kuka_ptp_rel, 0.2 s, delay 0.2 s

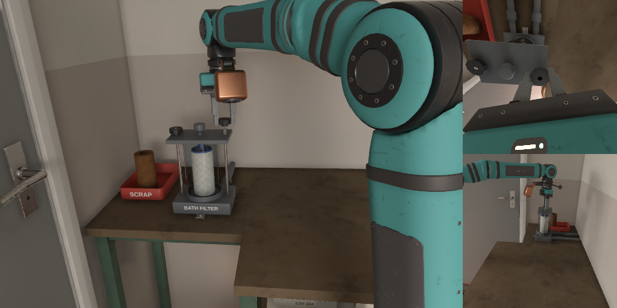R joints 8 5 85 0 90 -167, 698 -87 250, 0 0 -100, -35 -94 0, 32. Camera -50 324 469, 81 -47 -35, -51 -86 -4

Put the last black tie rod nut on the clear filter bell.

PTP_REL {A1 0.03, A2 -0.05, A3 0.54, A4 0.00, A5 -0.49, A6 -0.03}
GRIP(0.0)
